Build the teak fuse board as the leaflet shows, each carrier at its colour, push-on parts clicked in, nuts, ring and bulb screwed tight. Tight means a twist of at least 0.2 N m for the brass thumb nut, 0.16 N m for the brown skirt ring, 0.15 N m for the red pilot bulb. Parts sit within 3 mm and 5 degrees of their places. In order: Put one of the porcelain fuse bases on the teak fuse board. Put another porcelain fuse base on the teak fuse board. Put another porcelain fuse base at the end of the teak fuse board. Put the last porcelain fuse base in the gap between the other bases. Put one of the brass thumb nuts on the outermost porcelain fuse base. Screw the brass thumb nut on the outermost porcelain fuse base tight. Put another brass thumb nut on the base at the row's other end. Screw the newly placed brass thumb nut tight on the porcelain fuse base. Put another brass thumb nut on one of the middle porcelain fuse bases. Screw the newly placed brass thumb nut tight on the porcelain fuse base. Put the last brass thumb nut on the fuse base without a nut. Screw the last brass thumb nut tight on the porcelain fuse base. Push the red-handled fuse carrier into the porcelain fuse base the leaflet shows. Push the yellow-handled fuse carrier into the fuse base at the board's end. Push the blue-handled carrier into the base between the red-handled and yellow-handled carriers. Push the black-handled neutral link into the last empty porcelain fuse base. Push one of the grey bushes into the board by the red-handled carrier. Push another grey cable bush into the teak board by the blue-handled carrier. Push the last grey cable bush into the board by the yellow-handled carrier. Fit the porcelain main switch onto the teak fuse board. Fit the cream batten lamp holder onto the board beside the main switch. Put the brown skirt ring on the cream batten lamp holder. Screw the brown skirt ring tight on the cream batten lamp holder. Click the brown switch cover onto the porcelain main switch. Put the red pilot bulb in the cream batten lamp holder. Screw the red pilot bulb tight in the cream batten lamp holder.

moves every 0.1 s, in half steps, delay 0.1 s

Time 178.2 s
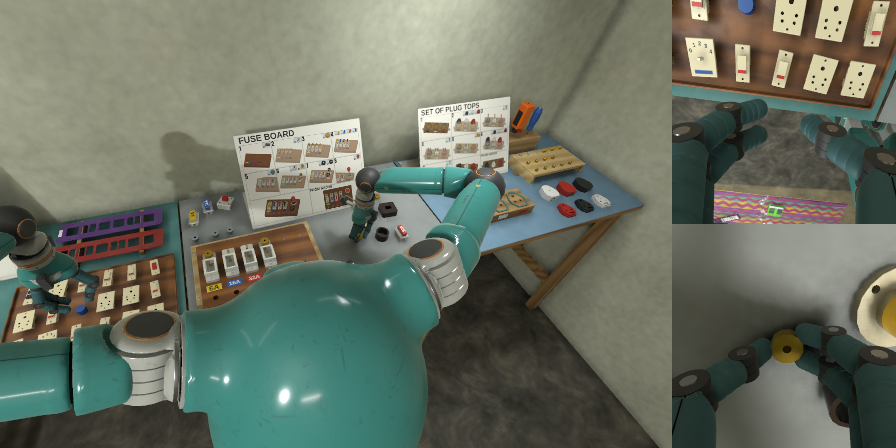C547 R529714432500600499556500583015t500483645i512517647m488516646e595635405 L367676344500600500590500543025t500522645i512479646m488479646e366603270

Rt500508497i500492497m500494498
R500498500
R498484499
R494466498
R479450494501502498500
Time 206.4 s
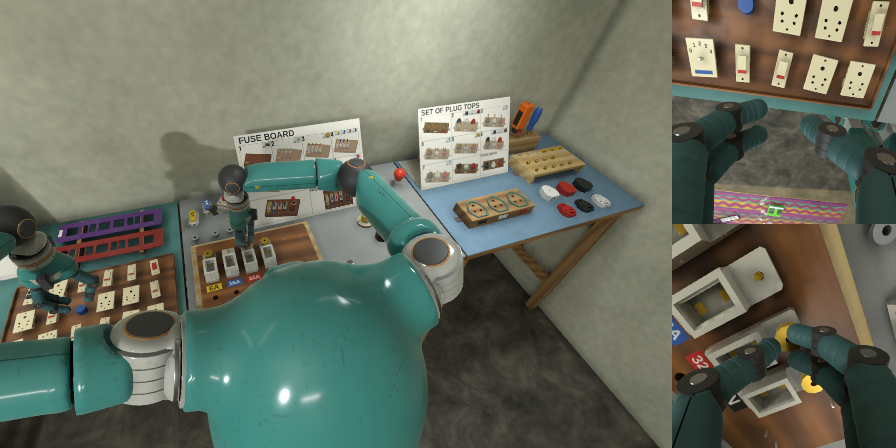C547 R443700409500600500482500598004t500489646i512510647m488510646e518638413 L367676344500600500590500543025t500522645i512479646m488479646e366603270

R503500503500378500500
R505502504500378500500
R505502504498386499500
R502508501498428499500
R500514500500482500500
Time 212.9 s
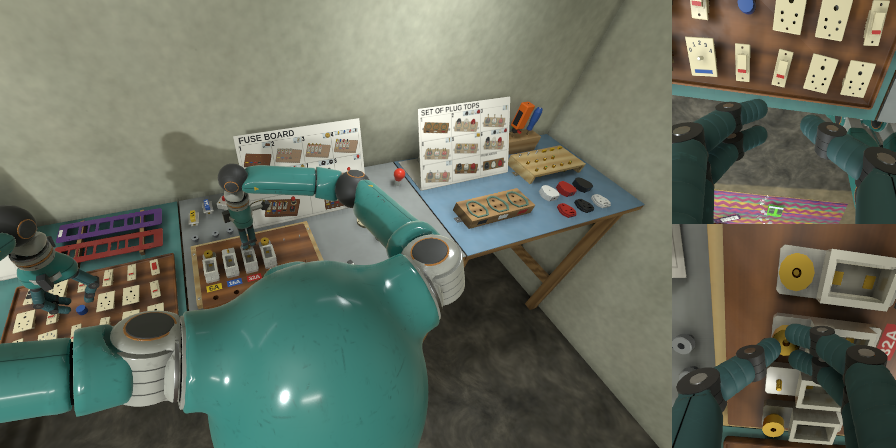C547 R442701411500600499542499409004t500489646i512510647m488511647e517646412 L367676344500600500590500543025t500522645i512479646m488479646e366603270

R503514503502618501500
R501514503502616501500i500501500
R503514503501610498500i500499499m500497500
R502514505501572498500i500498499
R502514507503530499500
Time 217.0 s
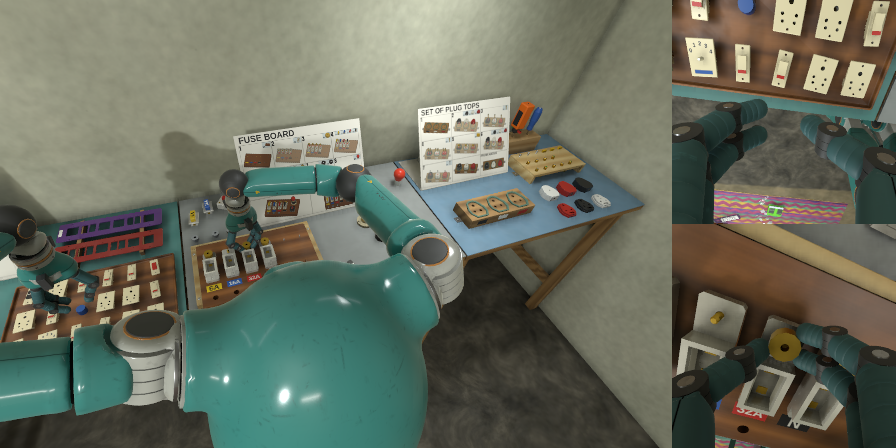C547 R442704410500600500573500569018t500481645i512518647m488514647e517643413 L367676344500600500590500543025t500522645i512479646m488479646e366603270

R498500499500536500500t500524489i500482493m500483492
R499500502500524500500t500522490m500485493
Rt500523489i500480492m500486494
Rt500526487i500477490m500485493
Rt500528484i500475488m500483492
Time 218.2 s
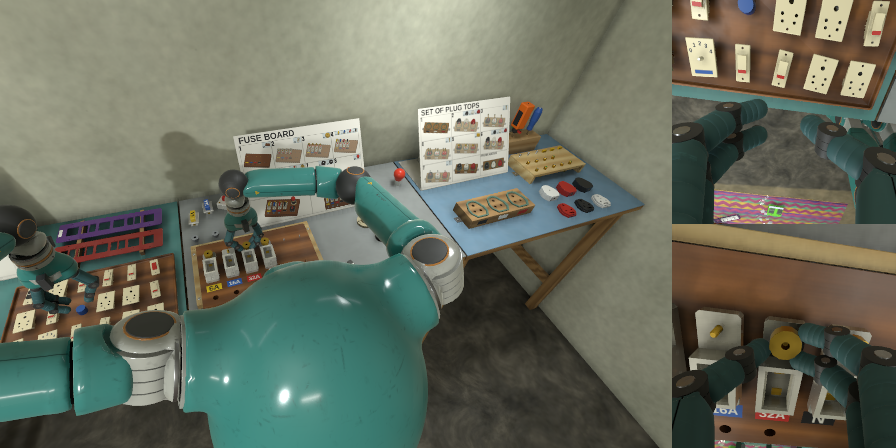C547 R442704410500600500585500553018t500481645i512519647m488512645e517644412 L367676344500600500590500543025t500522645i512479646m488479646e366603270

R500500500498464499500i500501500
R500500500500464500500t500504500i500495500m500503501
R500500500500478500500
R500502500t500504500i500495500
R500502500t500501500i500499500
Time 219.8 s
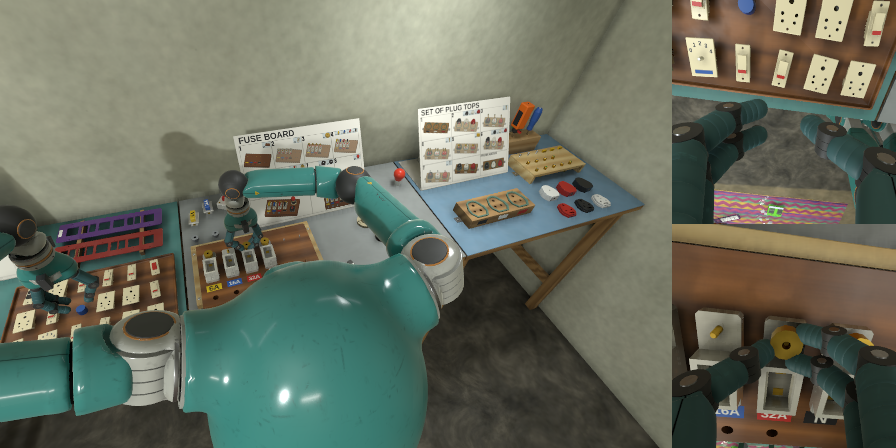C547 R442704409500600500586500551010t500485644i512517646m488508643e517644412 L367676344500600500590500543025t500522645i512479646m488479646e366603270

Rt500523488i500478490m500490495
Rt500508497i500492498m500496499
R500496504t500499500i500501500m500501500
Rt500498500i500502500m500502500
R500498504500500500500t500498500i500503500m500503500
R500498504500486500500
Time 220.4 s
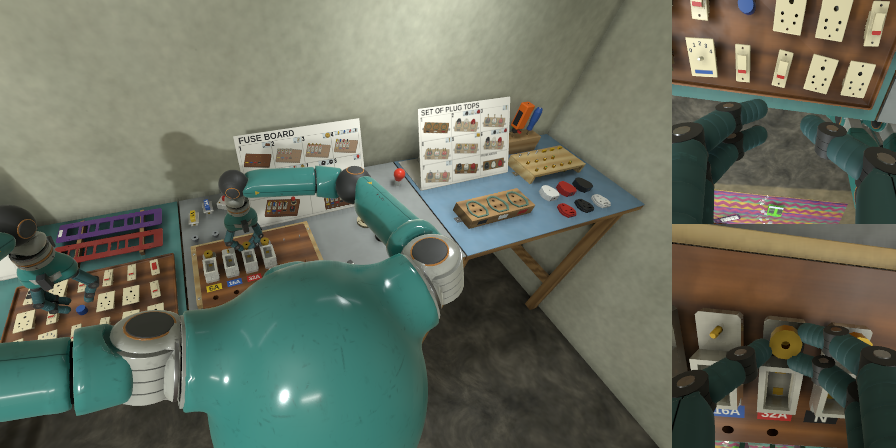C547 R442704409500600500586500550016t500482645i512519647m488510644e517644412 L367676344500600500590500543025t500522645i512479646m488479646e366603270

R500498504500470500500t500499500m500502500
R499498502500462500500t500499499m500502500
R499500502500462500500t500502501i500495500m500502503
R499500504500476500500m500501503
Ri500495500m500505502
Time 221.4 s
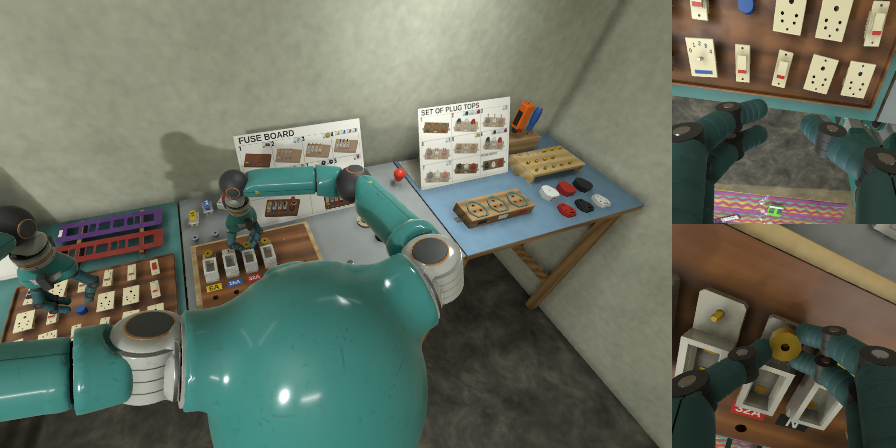C547 R442704410500600500569500572013t500484644i512516646m488512645e517643412 L367676344500600500590500543025t500522645i512479646m488479646e366604270

R500500500500532500500t500522489i500481492
R499498502500538500500t500525487i500478491m500482492
R499498502502538501500t500528485i500476489m500481491
R499498504502526501500t500530483i500473488
Ri500473487
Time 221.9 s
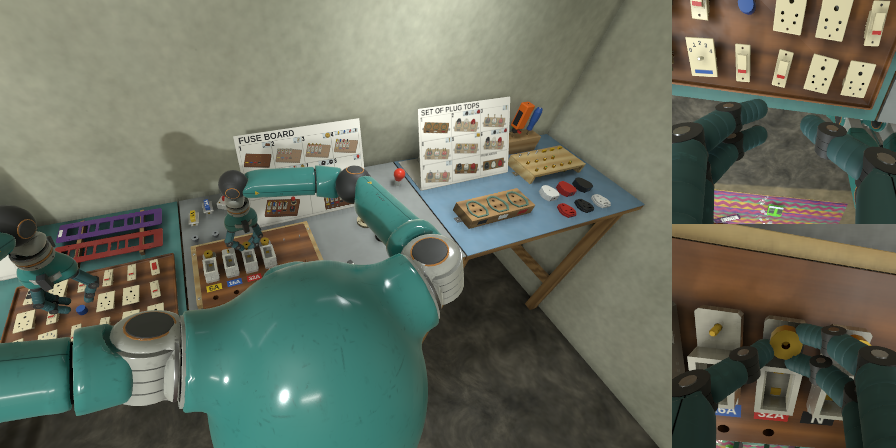C547 R442704409500600500586500551010t500485644i512516646m488508644e517643412 L367676344500600500590500543025t500522645i512479646m488479646e366603270

Rt500529483
hold
Rt500522488i500479491m500488494
Rt500508497i500493498m500496499
Rt500499500i500501500m500501500
R500496504t500498500i500502500m500502500
R500498504499498502500t500497500i500503500m500503500
R500498504500486500500i500503500m500503500
R501498503500472500500
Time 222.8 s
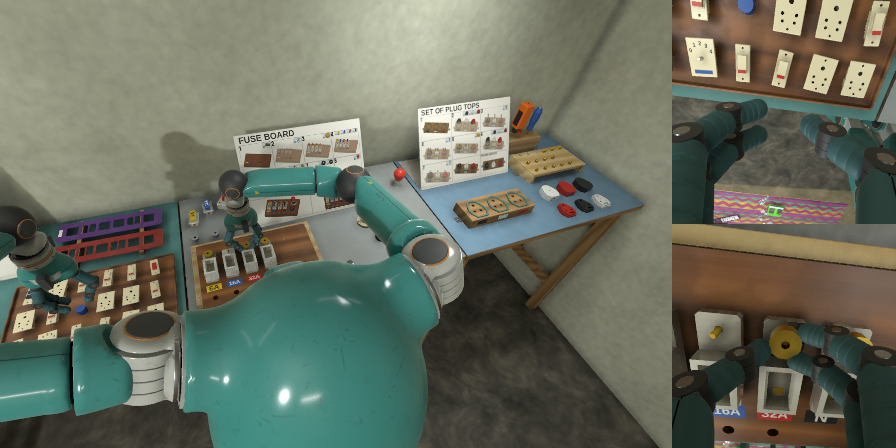C547 R442704409500600500586500551016t500481644i512519647m488510644e517643412 L367676344500600500590500543025t500522645i512479646m488479646e366603270

R499498502500464500500i500501500m500503500
R499500502500466500500t500502501i500495500m500501502
R499500502500478500500m500504502
R499502502t500503501i500495500
Rt500504498i500496498m500497499
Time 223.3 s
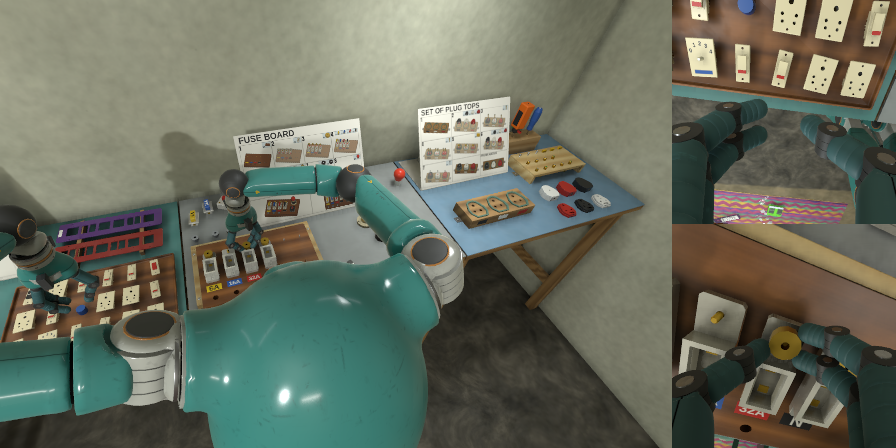C547 R443704410500600500571500570017t500481645i512518647m488514646e517643413 L367676344500600500590500543025t500522645i512479646m488479646e366603270

Rt500517492i500486494m500486494
Rt500528485i500477490m500477490
R500500500500502500500t500531482i500475488m500477488
R500498500500516500500m500478489
R500498500500532500500
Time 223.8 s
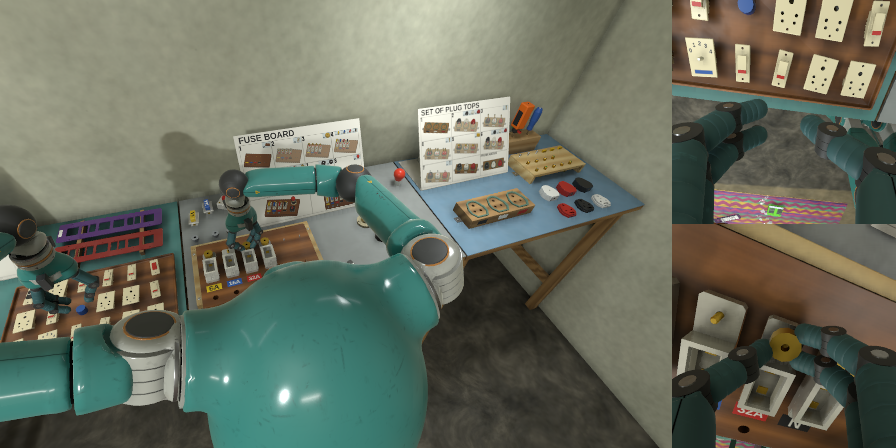C547 R442704410500600500572500570012t500484644i512516646m488512645e517643412 L367676344500600500590500543025t500522645i512479646m488479646e366604270

R500498500500540500500i500475489
R499498502502538501500i500475488e501510498
R499498504502524501500i500474488m500485493
hold
R500498504500504500500
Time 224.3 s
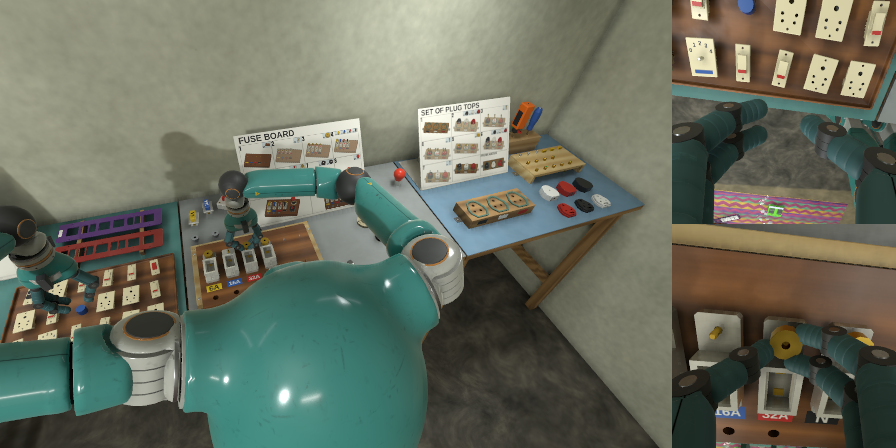C547 R442704409500600500587500549009t500485644i512516646m488507644e517644412 L367676344500600500590500543025t500522645i512479646m488479646e366603270

hold
Rt500523489i500480492m500488495
Rt500508497i500493498m500496499
R500496504t500499500i500501500m500501500
Rt500498500i500502500m500502500
R499498504499500502500t500498500i500503500m500503500
R499498502500484500500
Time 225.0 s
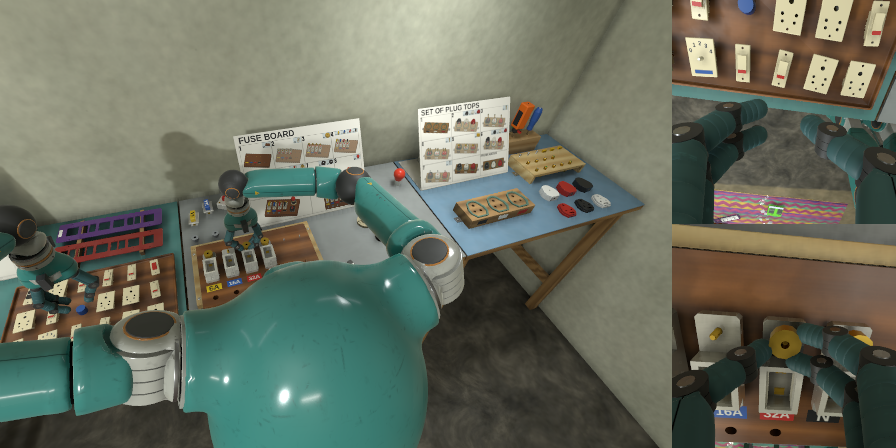C547 R442704409500600500588500548014t500482645i512518646m488509645e517644412 L367676344500600500590500543025t500522645i512479646m488479646e366603270

R501500503500468500500t500499499
R501500503500462500500m500502499
R500500504500462500500t500502501i500496500m500501502
R500500504500476500500t500501502m500501503
R499500504500490500500i500501500
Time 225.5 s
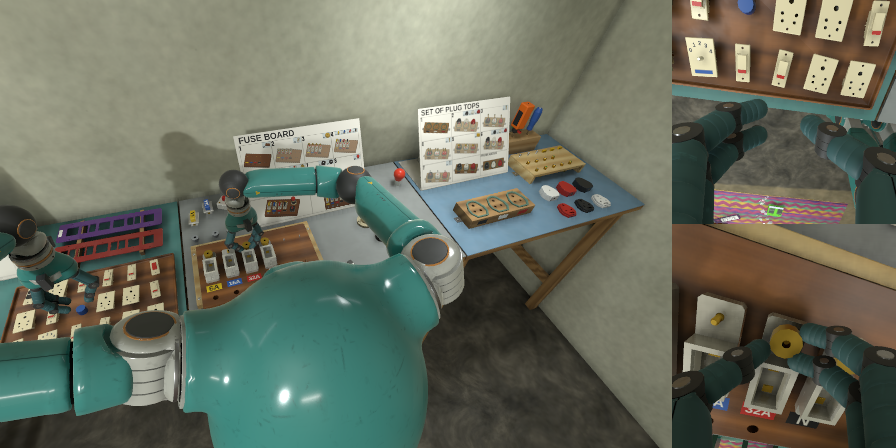C547 R443704409500600500574500568017t500481644i512520647m488510644e517644412 L367676344500600500590500543025t500522645i512479646m488479646e366603270

Rt500498501i500501500m500499502
Rm500497501
Rm500496501
R499504502502500501500t500501500i500499500m500498500
R497504501502514501500t500513495i500490497m500492496
R496504500500530500500t500525488i500480492m500483491
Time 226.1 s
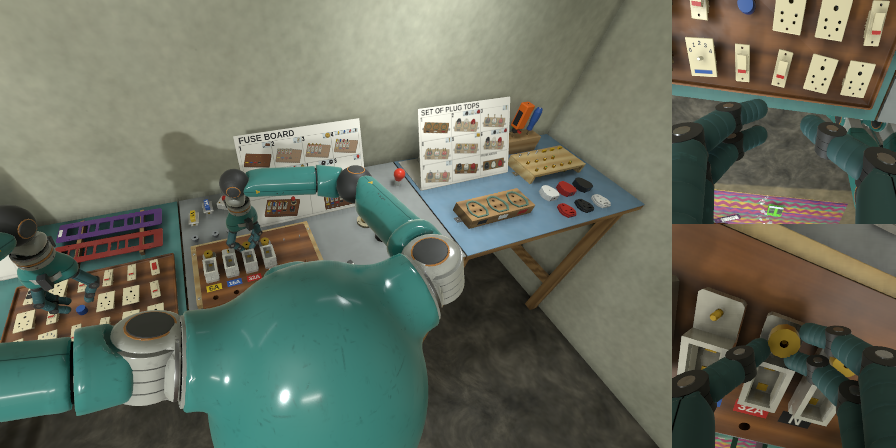C547 R443704410500600500572500569014t500481646i512519647m488507647e518643412 L367676344500600500590500543025t500522645i512479646m488479646e366604270

R497502503500538500500t500533481i500474488m500476486
R497500503502538501500t500530482
R499500504502524501500
Rt500530483m500476486
hold
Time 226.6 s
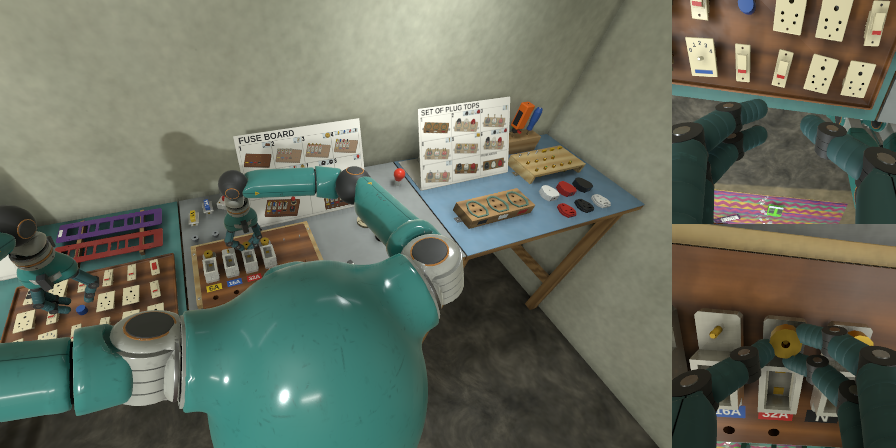C547 R442704409500600500587499549009t500485644i512517646m488506646e517644412 L367676344500600500590500543025t500522645i512479646m488479646e366603270

hold
Rt500516493i500487495m500487494
R499498504t500500499i500499500m500499500
Rt500499500i500501500m500501500
R499498504499500502500t500498500i500503500m500503500
R499500504499486502500t500498500i500504500m500504500
R500500504500470500500t500496500i500505500m500509500
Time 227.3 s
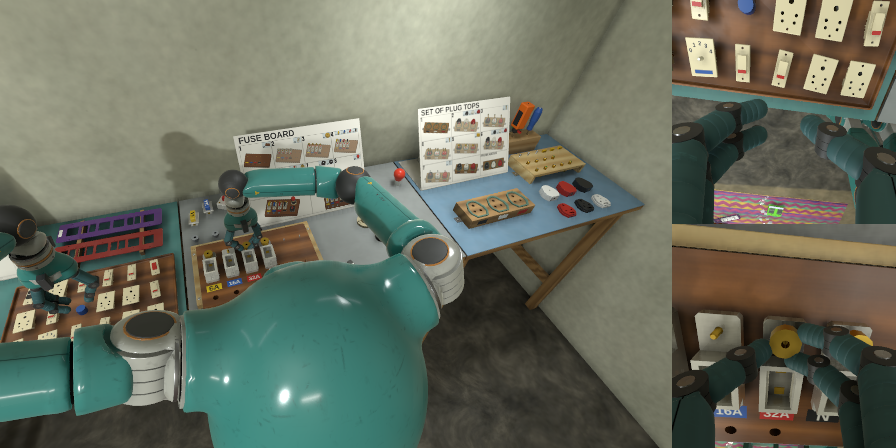C547 R442704409500600500587500549014t500482645i512519646m488508646e517644412 L367676344500600500590500543025t500522645i512479646m488479646e366603270

R500500504500462500500t500495500m500515500
R500500504500462500500t500503501i500496500m500500501
R501500503500476500500t500503501i500496501m500502501
Ri500496500m500501500
R500500500500498500500t500500501i500495500m500504500
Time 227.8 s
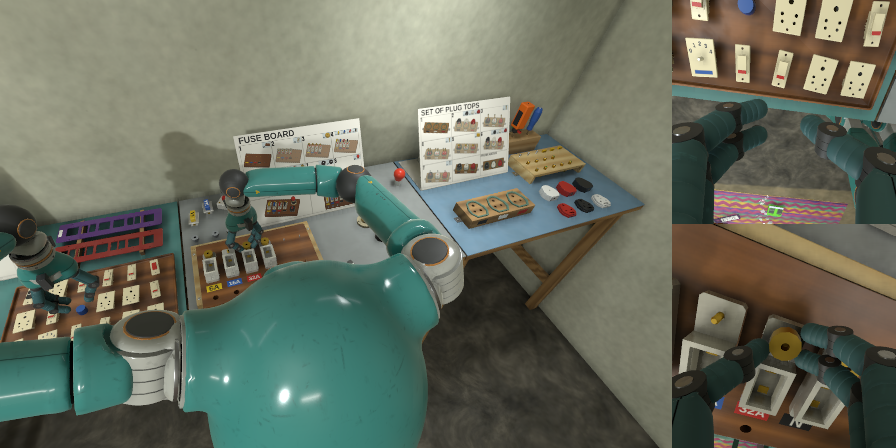C547 R443704410500600500571500570018t500481646i512519647m488515647e518643413 L367676344500600500590500543025t500522645i512479646m488479646e366603270

Rt500500499i500495500
Ri500495500
R500502500500502500500t500513495i500492497m500491497
R498500499500516500500t500521491i500486494m500484494
R499500497500532500500
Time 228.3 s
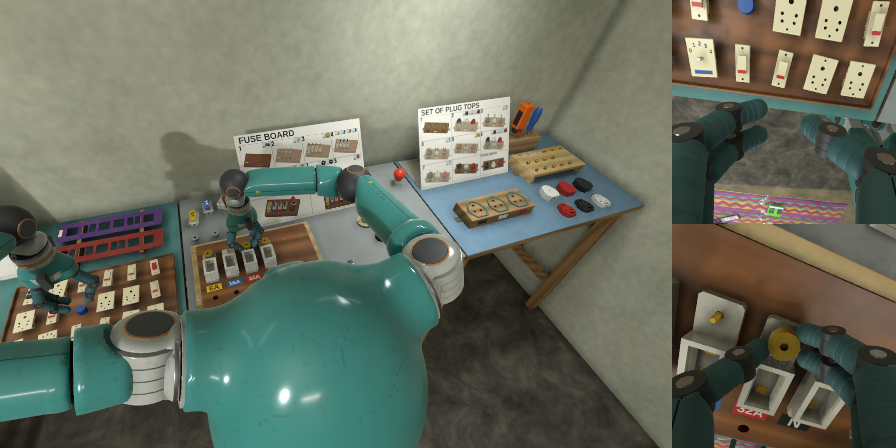C547 R443704410500600500571500570018t500482645i512517647m488517646e518643412 L367676344500600500590500543025t500522645i512479646m488479646e366603270

R500500500500540500500t500517493m500491497
R500500500500538500500t500519492i500483493m500488496
R499500502502524501500t500522489i500481491m500487494
Rt500525487i500478490m500487494
Rt500527485i500475488m500485493
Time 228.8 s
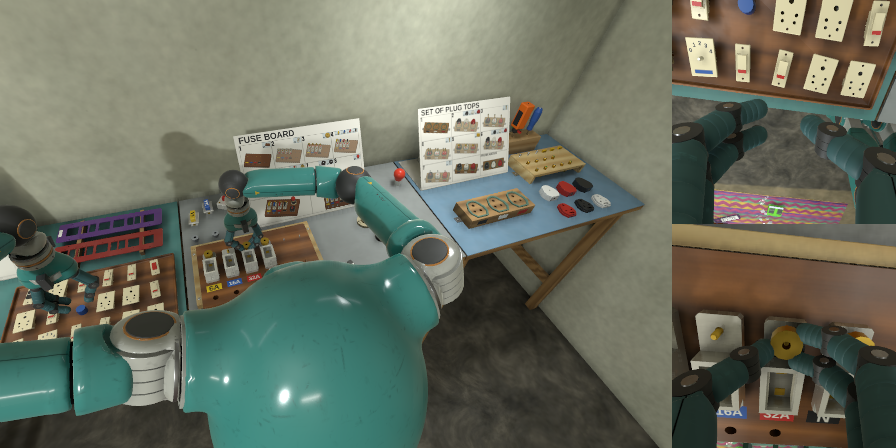C547 R442704409500600500588500548011t500485644i512517647m488510644e517644412 L367676344500600500590500543025t500522645i512479646m488479646e366603270

Rt500530483i500473487m500483492
Rt500523488i500479491m500487494
R500498504t500508497i500492498m500496499
R500496504t500499500i500501500m500501500
Rt500498500i500502500m500503500
R500498504500498500500t500497500i500503500m500504500
R501498503500484500500i500503500m500504500
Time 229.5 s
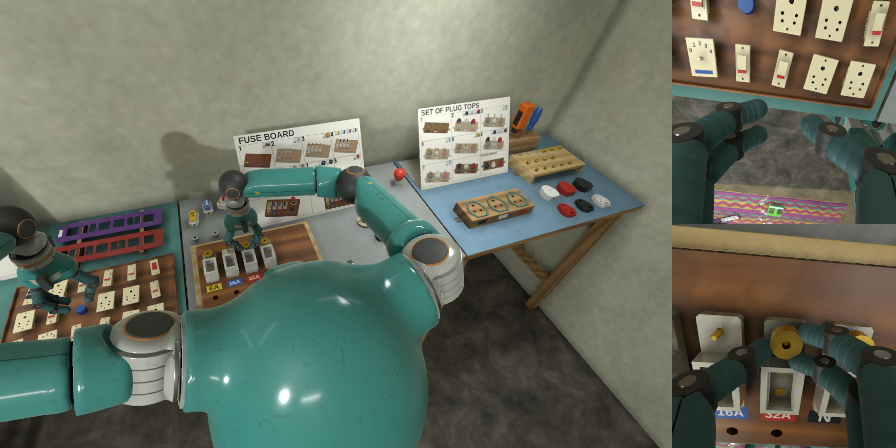C547 R442704409500600500588500547015t500483645i512519647m488511644e517644412 L367676344500600500590500543025t500522645i512479646m488479646e366603270

R501498503500468500500t500498500
R501500503500460500500i500500499m500503500
R499500502500462500500t500503501i500495500m500505502
R500500500500476500500
R500502500t500504500i500495500
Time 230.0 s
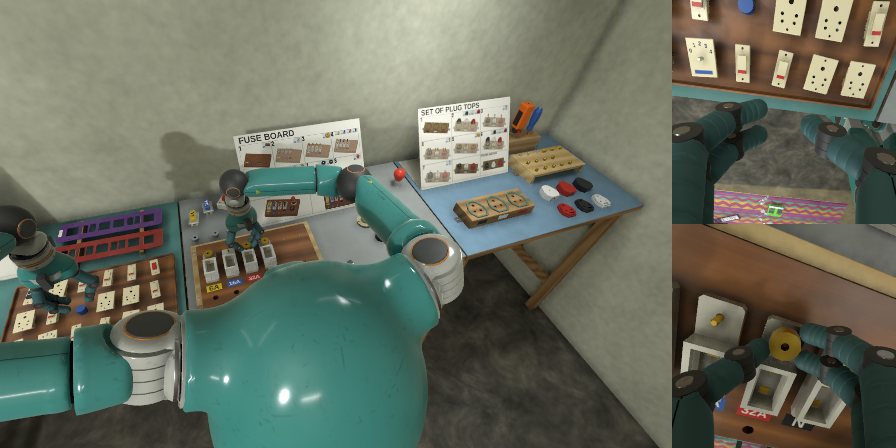C547 R442704410499600500571500570019t500482646i512518647m488518646e518643413 L367676344500600500590500543025t500522645i512479646m488479646e366603270

Rt500501499i500499499
Rt500513494i500490496m500491497
Rt500525487i500481491m500481492
R503500499500502500500t500533481i500474488m500475489
R502500501500516500500t500531482i500474488m500480491
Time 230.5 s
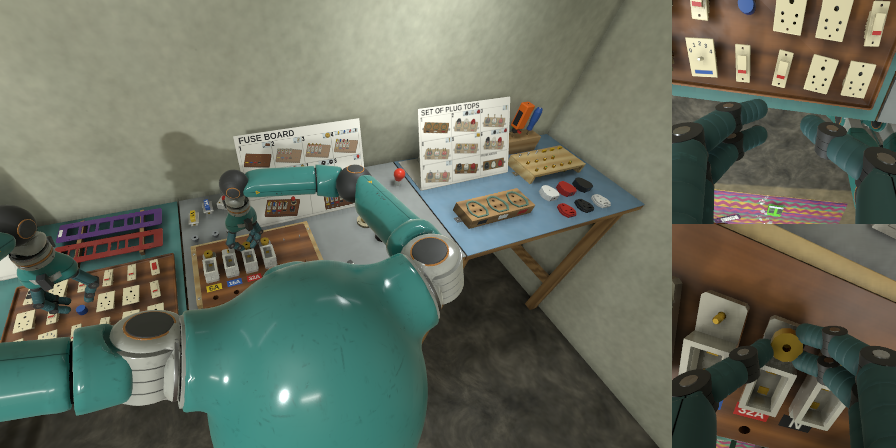C547 R442704410499600500571500571013t500485644i512517646m488513645e517643413 L367676344500600500590500543025t500522645i512479646m488479646e366604270

R502500501500532500500
R502498501500540500500
R502500501500540500500
R502500501500526500500
hold
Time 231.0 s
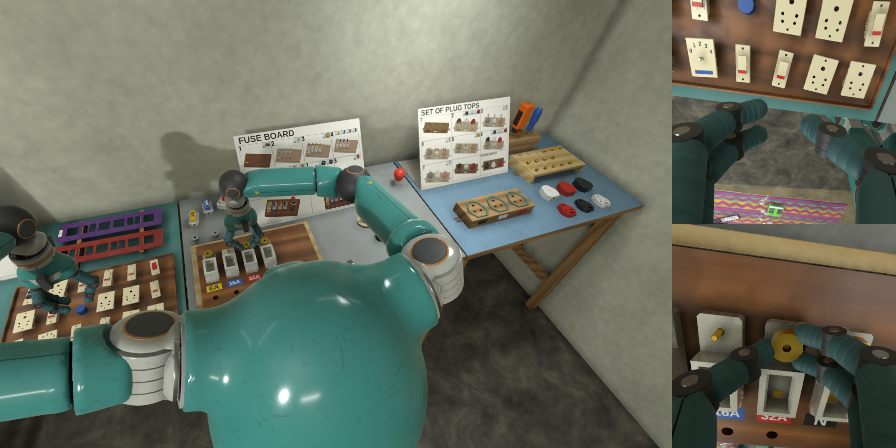C547 R442704410499600500587500549012t500485644i512516646m488513645e517643412 L367676344500600500590500543025t500522645i512479646m488479646e366603270

hold
R503498499t500523488i500481492m500485494
Rt500508497i500493498m500495498
R502496501t500499500i500501500m500501500
R502494501t500498500i500502500m500502500
R502480501t500498500i500503500m500503500
R506464502500504500500t500501500i500499500m500500499
R529458515500514500500t500496500i500504500m500505500e527486512
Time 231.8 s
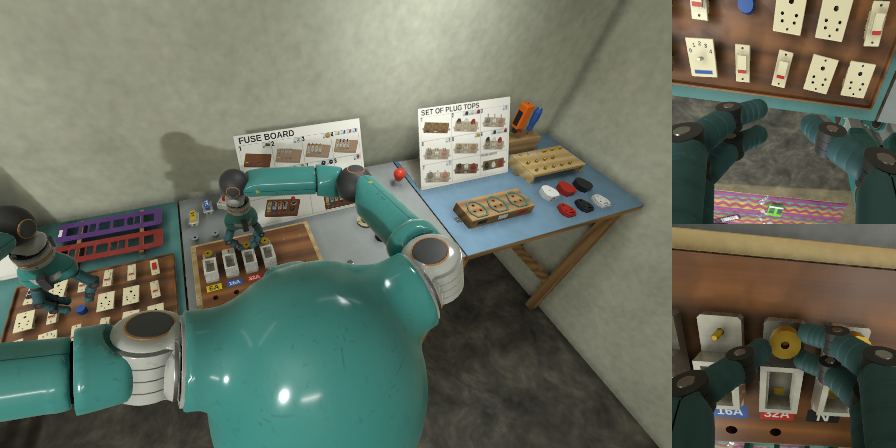C547 R442701410499600500588500547018t500482645i512519646m488516645e518641413 L367676344500600500590500543025t500522645i512479646m488479646e366603270

R557464530498524499500t500491500i500508500m500510501
R585476547498534499500t500490500m500511502
R602488557500542500500i500506500
R610498560500544500500m500505501
R611502558498544499500t500498500
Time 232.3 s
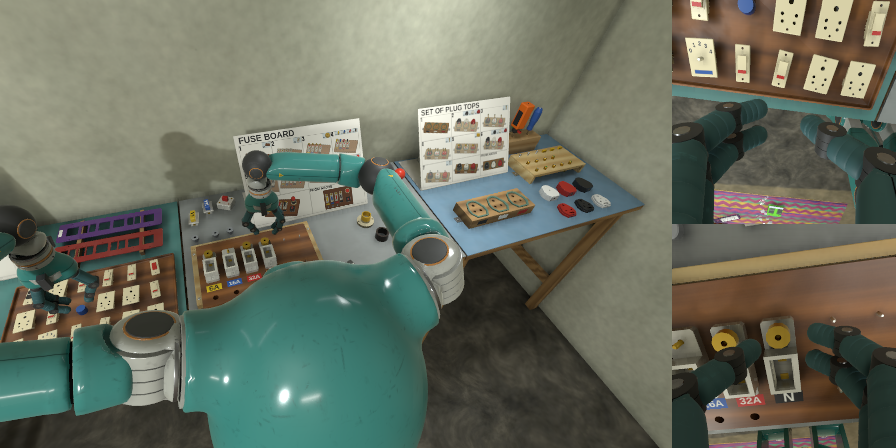C547 R462695421499600501598501521037t500472645i512527646m488526646e540640419 L367676344500600500590500543025t500522645i512479646m488479646e366603270

R612504559498544499500
R612506561501544498500
R610506560501544498500
R610506560500546500500
R610506560500546500500
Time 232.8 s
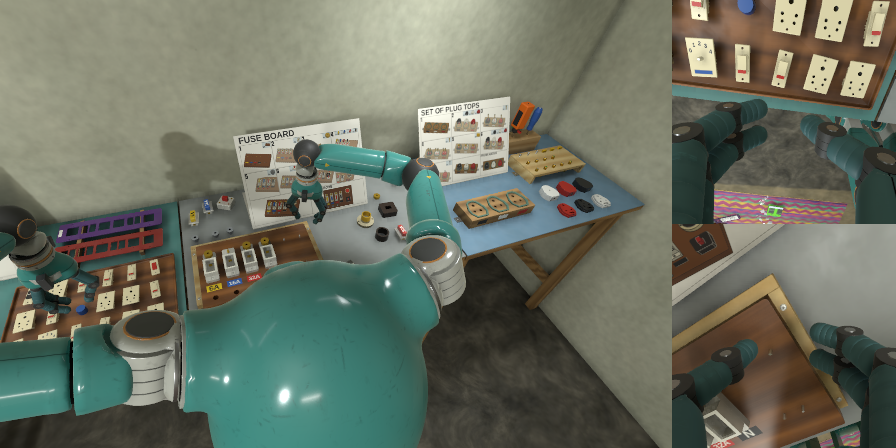C547 R489696435500600500599500484039t500471645i512528646m488528646e562639418 L367676344500600500590500543025t500522645i512479646m488479646e366603270

R610506560500544500500
R610506560500544500500
R610508560500544500500
R610506560501544498500
R610506560501544498500
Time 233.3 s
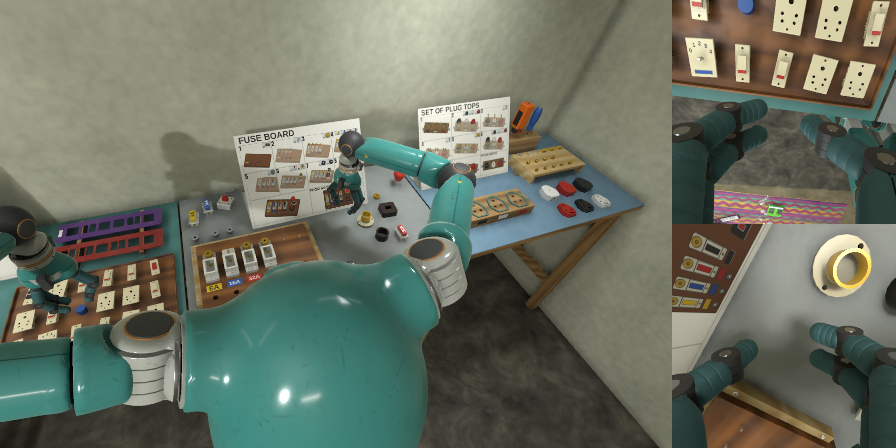C547 R521698453499600500581500441039t500471645i512528646m488528646e585637411 L367676344500600500590500543025t500522645i512479646m488479646e366603270

R607506561500544500500
R605506563500544500500
R598504562501542498500
R586504566501538498500
R552502579502538501500
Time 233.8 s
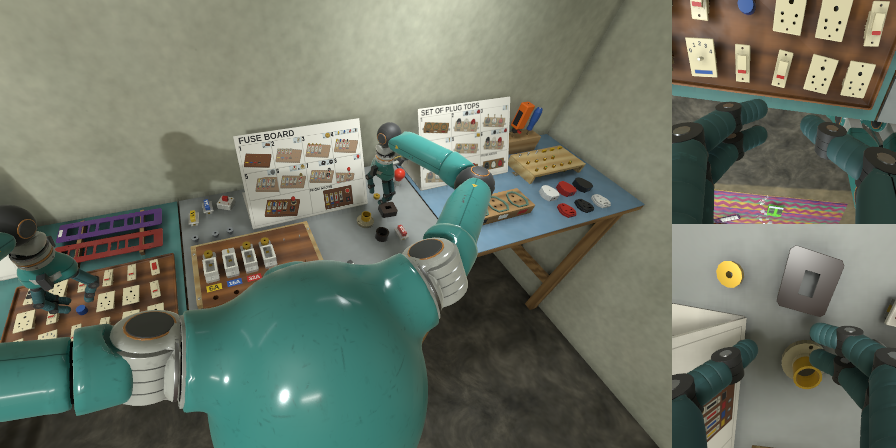C547 R549699470500600500552500414039t500471645i512528646m488528646e590636409 L367676344500600500590500543025t500522645i512479646m488479646e366603270

R514504582502536501500
R481508557501530498500
R460514526501522498500
R469516508503514499500
R487514501
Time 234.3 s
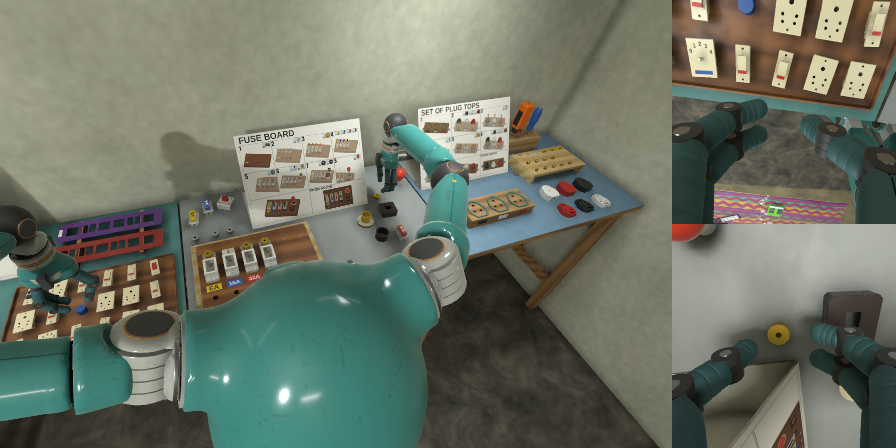C547 R549701484499600499528499404040t500471645i512528646m488528646e576639415 L367676344500600500590500543025t500522645i512479646m488479646e366603270

R496508499501502498500
hold
R497500501
hold
hold
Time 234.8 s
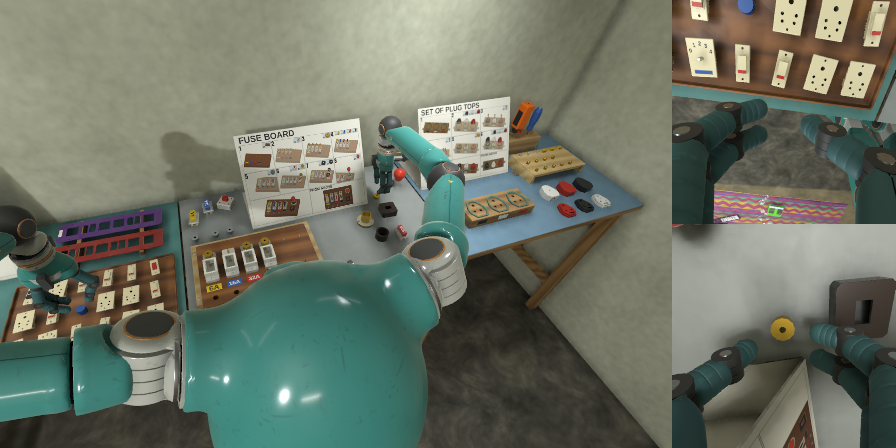C547 R548703485500600500524500403040t500471645i512528646m488528646e575640415 L367676344500600500590500543025t500522645i512479646m488479646e366603270

R499508502
R497518501
R496532500
R495538502
R497538501
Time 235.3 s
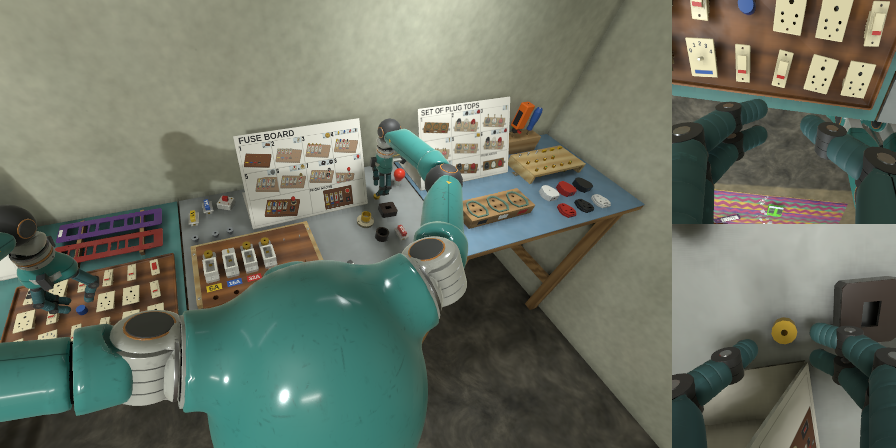C547 R547707485500600500525500403040t500471645i512528646m488528646e574641415 L367676344500600500590500543025t500522645i512479646m488479646e366603270

R500532500
R500522500
R500512500
R502504501
R500502500
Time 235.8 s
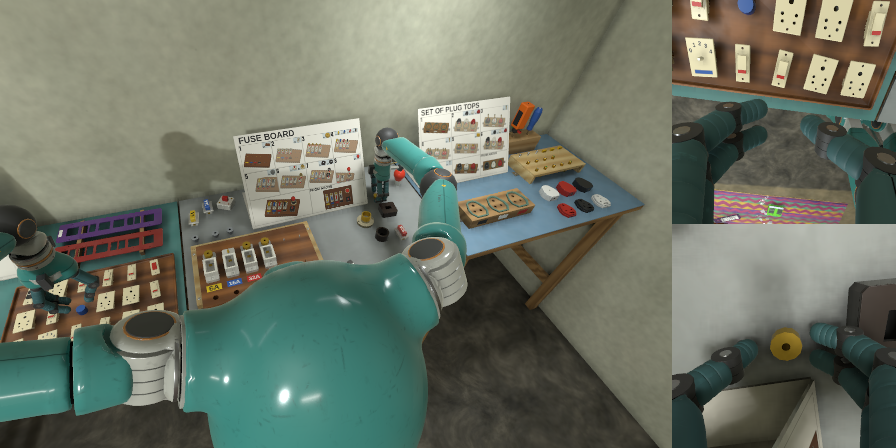C547 R547714485500600500525500403040t500471645i512528646m488528646e572645415 L367676344500600500590500543025t500522645i512479646m488479646e366603270

hold
hold
R500502500t500503500i500497500m500496500
Rt500504500i500496500m500495500
Ri500496500
Rt500504500i500496500m500495500
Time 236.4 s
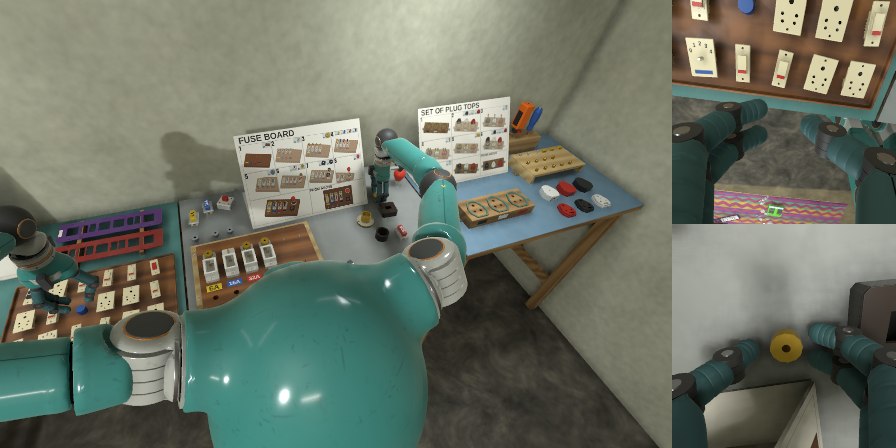C547 R547715485500600500525500403034t500474645i512525646m488524646e572645415 L367676344500600500590500543025t500522645i512479646m488479646e366603270

Rt500504500i500496500m500495500
Ri500496500m500495500
Rt500504500i500496500m500495500
Rt500504500i500496500m500495500
Ri500496500m500495500
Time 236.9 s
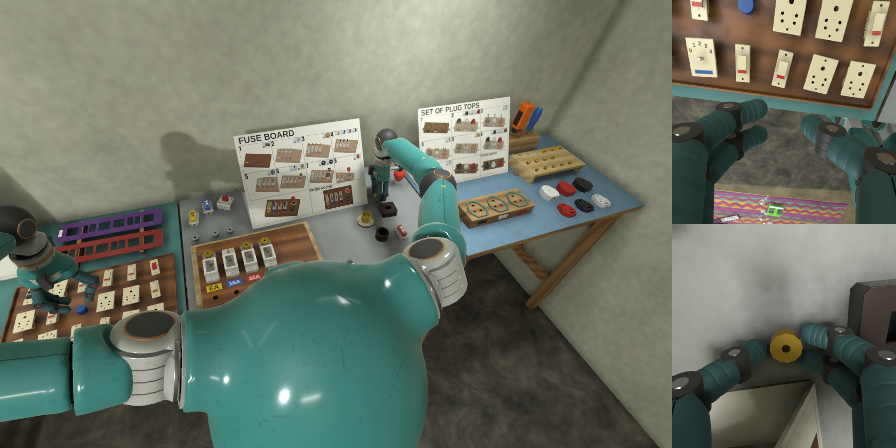C547 R547715485500600500525500403024t500478645i512520646m488518646e572645415 L367676344500600500590500543025t500522645i512479646m488479646e366603270

Rt500504500i500496500m500495500
Ri500496500m500495500
Rt500499500i500501500m500499500
Rt500504498i500497499m500496498
Rt500509497i500494498m500493497
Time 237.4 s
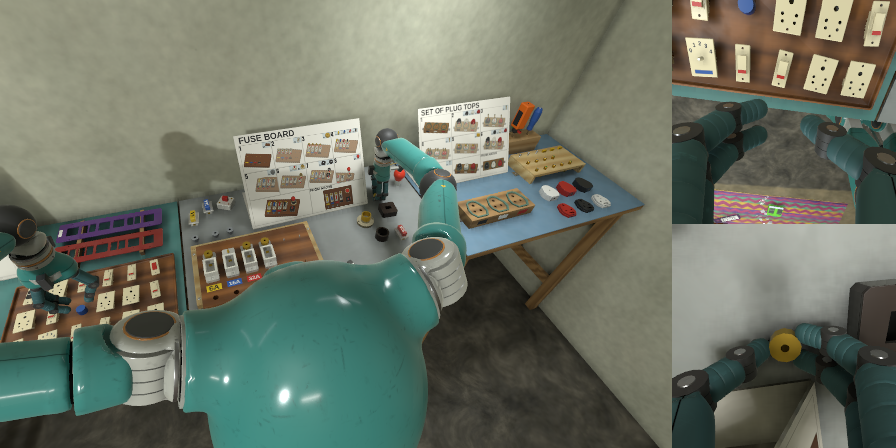C547 R547715485500600500525500403017t500481645i512517647m488514647e572645415 L367676344500600500590500543025t500522645i512479646m488479646e366603270

Rt500513495i500491497m500491496
hold
R500500500i500491497m500490497
hold
R500490500
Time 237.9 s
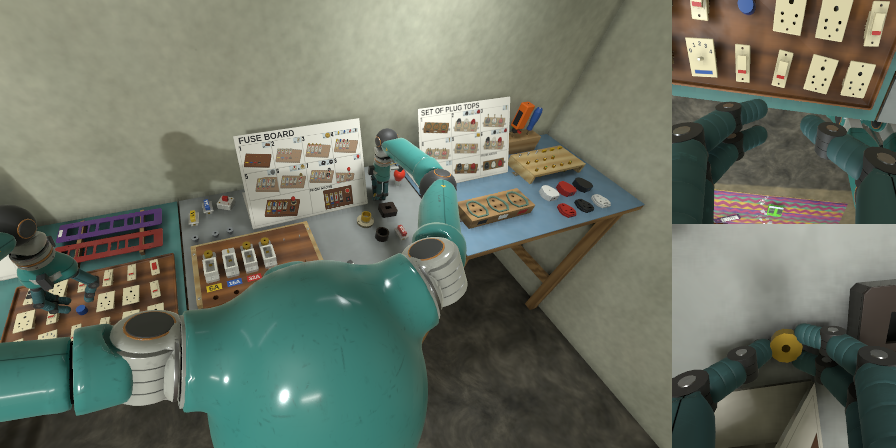C547 R547715485500600500525500403014t500483644i512516646m488513646e572645415 L367676344500600500590500543025t500522645i512479646m488479646e366603270

R500478500500498500500m500490496
R502460501501494503500
R505448498499488502500
R526442488500478500500
R541448475500468500500
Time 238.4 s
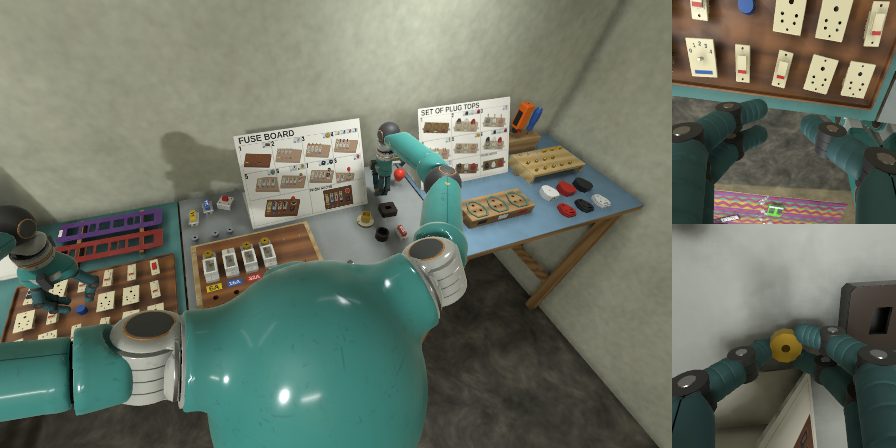C547 R547707485500600500529500404014t500483644i512516646m488513647e574641415 L367676344500600500590500543025t500522645i512479646m488479646e366603270

R520468446500462500500
R481490418498458499500
R439498411498456499500
R408496421497456501500
R388496428497454501500
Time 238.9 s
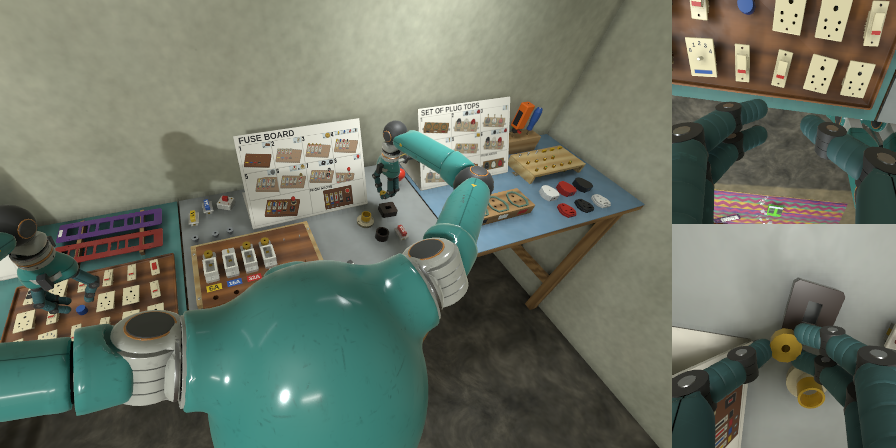C547 R547700469500600501560500420014t500483644i512516646m488513647e590636408 L367676344500600500590500543025t500522645i512479646m488479646e366603270

R382496433499454502500
R381496434500454500500
R383496435498456499500
R379496436498454499500
R383496437498454499500
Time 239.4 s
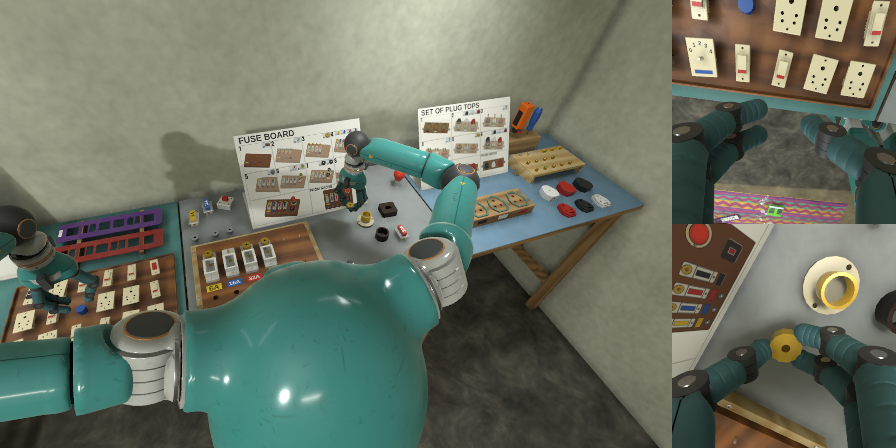C547 R516698451500600500588500452014t500483644i512516646m488513647e581638413 L367676344500600500590500543025t500522645i512479646m488479646e366603270

R383494437499454502500
R381494436499454502500
R381496434499454502500
R383496437500454500500
R384496438500454500500
